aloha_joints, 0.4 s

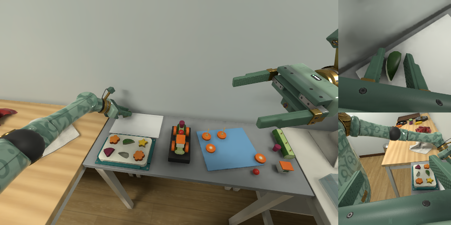R joints 46 50 -21 119 -73 82 -68, 367 -123 399, -15 97 -20, 99 15 1, 110. L joints 58 33 -57 41 121 -54 127, 657 293 34, 50 -54 -68, -73 -68 1, 33. Torso joints 390. Base. Camera 130 9 579, 71 8 -70, 11 -99 0
[1.010, 0.579, -0.989, 0.719, 2.107, -0.949, 2.221, 0.30, 0.799, 0.873, -0.375, 2.070, -1.268, 1.430, -1.195, 1.00, 0.390, 0.000, 0.000, 0.000]

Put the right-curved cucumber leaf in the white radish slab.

[1.012, 0.578, -0.989, 0.716, 2.108, -0.952, 2.221, 0.09, 0.799, 0.873, -0.375, 2.070, -1.268, 1.429, -1.195, 1.00, 0.390, 0.000, 0.000, 0.000]
